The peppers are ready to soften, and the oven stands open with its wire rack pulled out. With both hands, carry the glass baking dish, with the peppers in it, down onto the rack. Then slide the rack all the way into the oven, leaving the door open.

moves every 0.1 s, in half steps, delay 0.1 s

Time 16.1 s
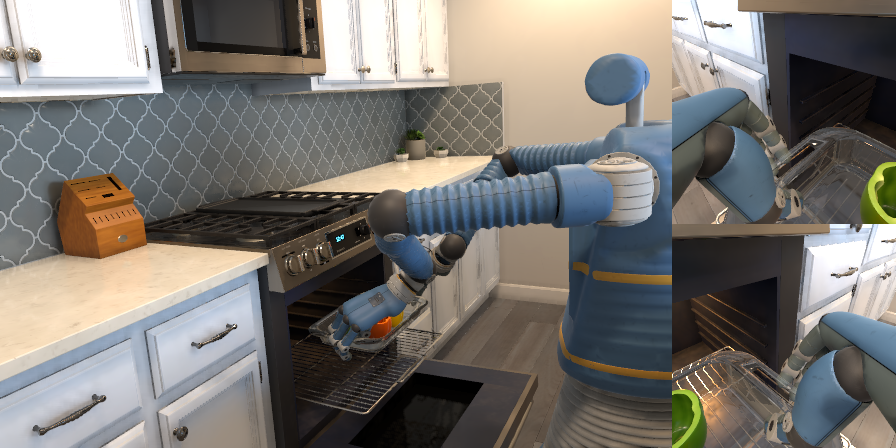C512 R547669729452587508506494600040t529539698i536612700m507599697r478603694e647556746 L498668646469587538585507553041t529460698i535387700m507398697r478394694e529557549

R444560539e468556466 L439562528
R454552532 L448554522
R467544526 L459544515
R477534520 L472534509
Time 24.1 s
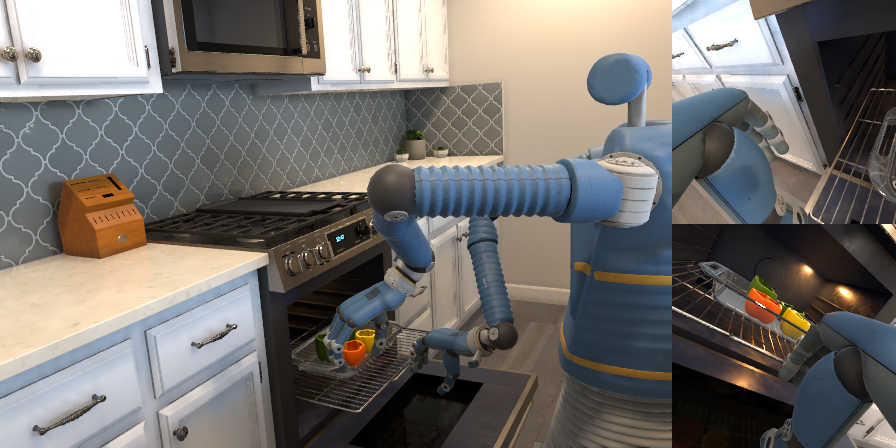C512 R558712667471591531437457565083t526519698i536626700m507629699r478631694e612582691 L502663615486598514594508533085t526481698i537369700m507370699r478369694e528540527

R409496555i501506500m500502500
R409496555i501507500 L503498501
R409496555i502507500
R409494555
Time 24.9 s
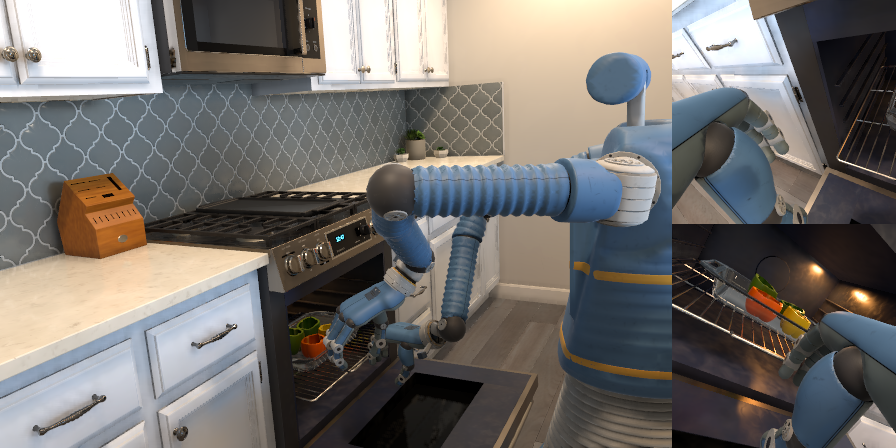C512 R525712687472591531437458565086t526519698i537630700m507632700r478631694e612579694 L502663615486598514594508533085t526481698i537369700m507370699r478369694e528540527

R440494537m500499500e502518492
R450494530e502518492
R459494525
R465494520m500499499
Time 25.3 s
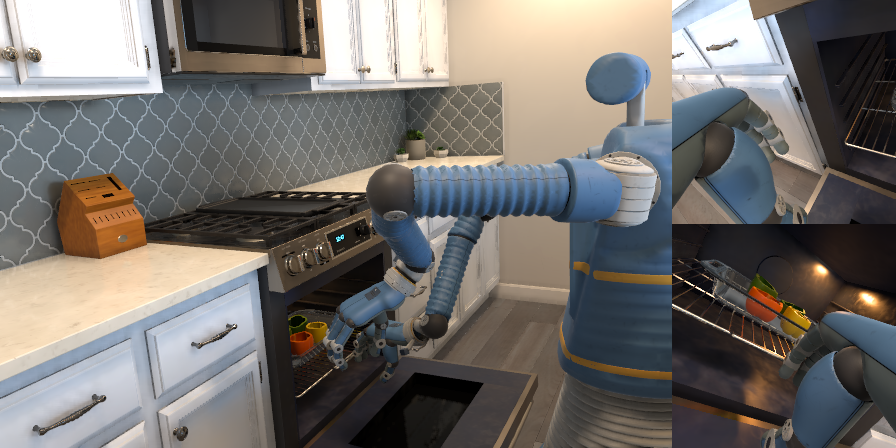C512 R514712694472591530437459565086t526519698i537630700m507631700r478631694e612581693 L502663615486598514594508533085t526481698i537369700m507370699r478369694e528540527

R473494518i501505499
R478494514
R482494512
R485494510
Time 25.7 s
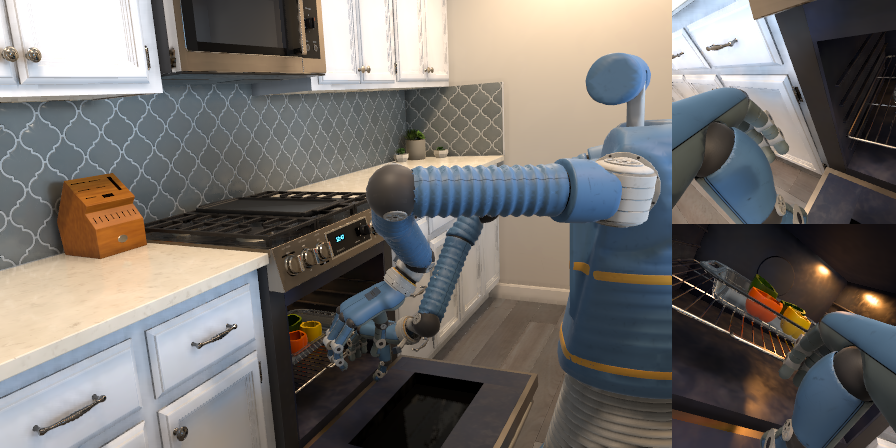C512 R509712697471591530437458565085t526519698i537629699m507630699r478631694e612582692 L502663615486598514594508533085t526481698i537369700m507370699r478369694e528540527

R488494508i500507500
R492496505
Rm500501501
Ri501511501
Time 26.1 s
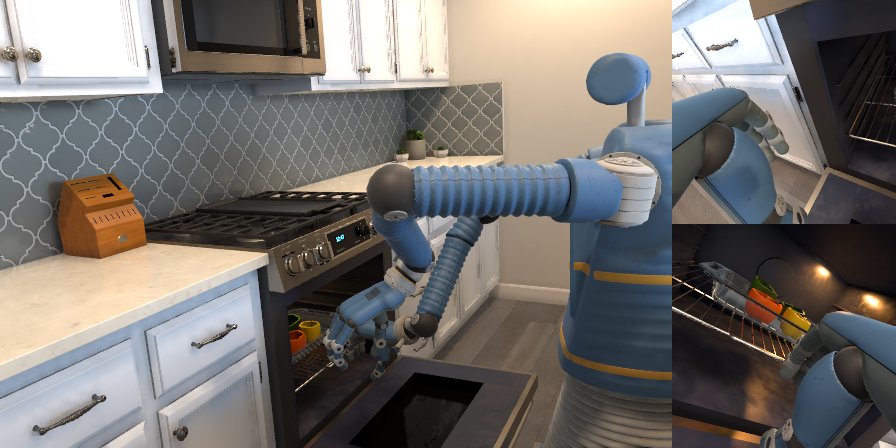C512 R507712697470591530437458565083t526519698i536626699m507629699r478631694e612583691 L502663615486598514594508533085t526481698i537369700m507370699r478369694e528540527

hold
Ri502513501m501503501
Ri502513500
R496496505t500498500i502517500m501506500r500503500
R503494501t500489501i502527499m501516500r500512500
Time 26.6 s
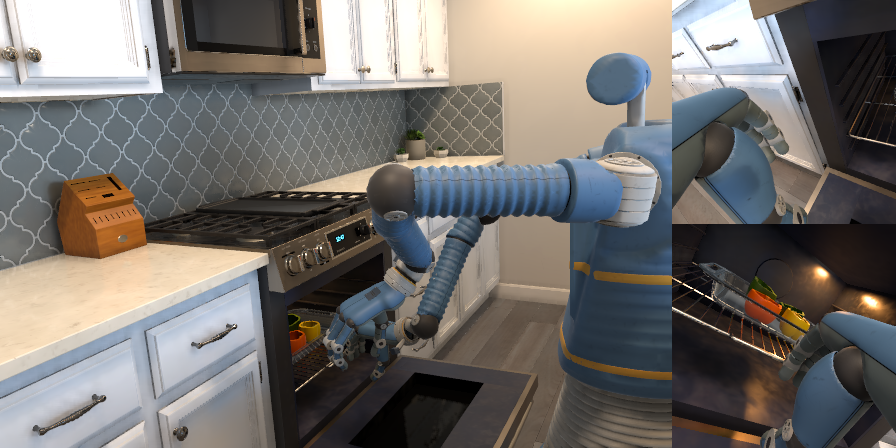C512 R507712697470590531438457565083t526519698i537627700m507629700r478631694e612583691 L502663615486598514594508533085t526481698i537369700m507370699r478369694e528540527

R511492495t500483500i502537497m501521500r500517500
R527486487i502537495m501524499
R543476481i502532494m500519498
R565470472i502526494m500507499e500472522
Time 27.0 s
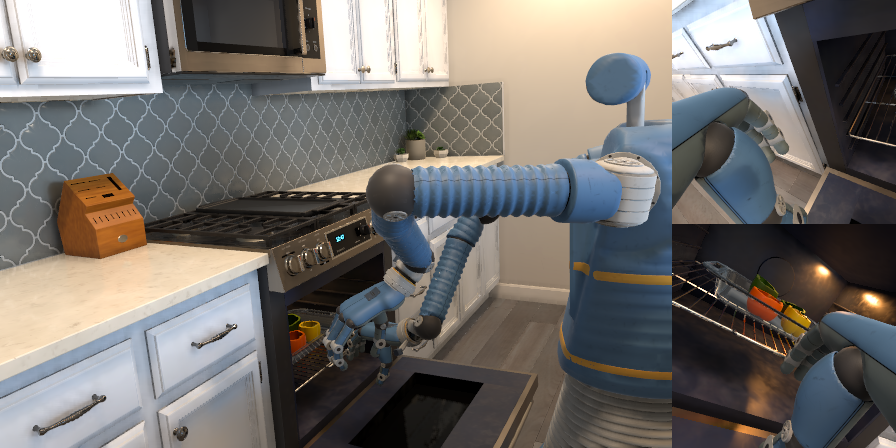C512 R510713695470591530437458565117t526504698i537645700m508649700r478647694e612582691 L502663615487598514594508533085t526481698i537369700m507370699r478369694e528540527

R581464463m499495500e500468526
R600466459i499497501m499491501e500466526
R608462458i498482504e499462524
R615454460i498480504e500462522
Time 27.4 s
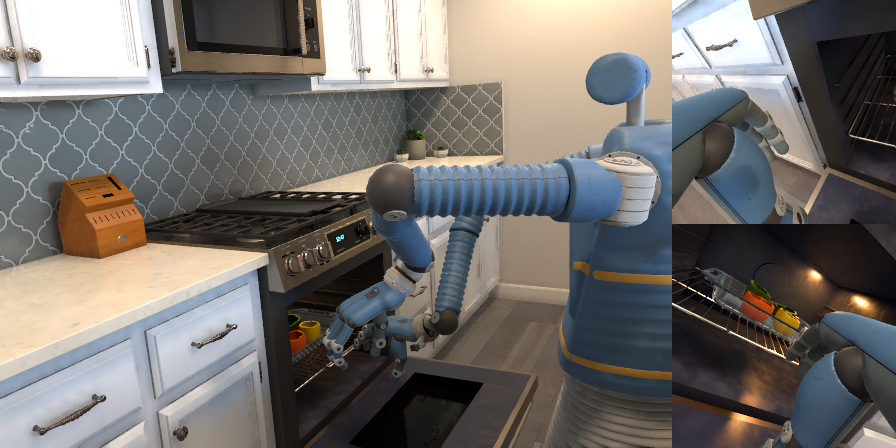C512 R521707690469590530437457565134t526502698i539670695m507653699r478648694e612575696 L502663615486598514594508533085t526481698i537369700m507370699r478369694e528540527

R616452462i499487502e502464521
R608454465m500499500e502468518
R597460470
R574470478
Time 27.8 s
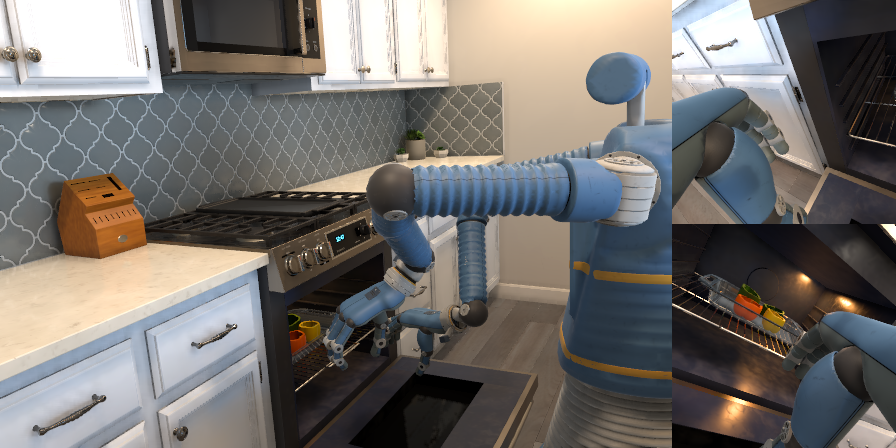C512 R543698682468590530437457565121t526502698i537649699m507649699r478648694e612567701 L502663615486598514594508533085t526481698i537369700m507370699r478369694e528540527

R551480483
R528490491
hold
R506498498
